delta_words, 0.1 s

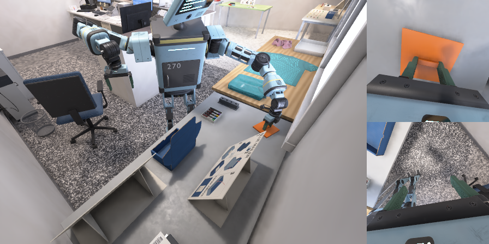R -354 513 813, 0 100 0, -98 0 -19, 110. L 580 836 803, -1 100 1, 85 0 52, 49. Base. Camera 860, 0 70 72, 100 1 0

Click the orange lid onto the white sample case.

R right 0 L left 1 up 19 tipaway 0 close 10 B500500500
